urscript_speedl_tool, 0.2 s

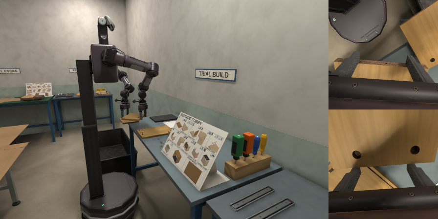R -196 447 1500, 2 100 -2, 26 1 97, 90. L -377 447 1549, -4 100 1, 26 0 97, 91. Base. Camera 556, 0 24 97, 100 0 0

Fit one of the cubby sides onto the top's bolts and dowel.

speedl(in_tool([0.004, 0.060, 0.077, 0.00, -0.01, -0.73]), a=5) # right
rq_move(47) # right
speedl(in_tool([-0.001, -0.061, 0.080, 0.00, -0.01, -0.71]), a=5) # left
rq_move(45) # left
set_base([0.000, 0.000, 0.00])
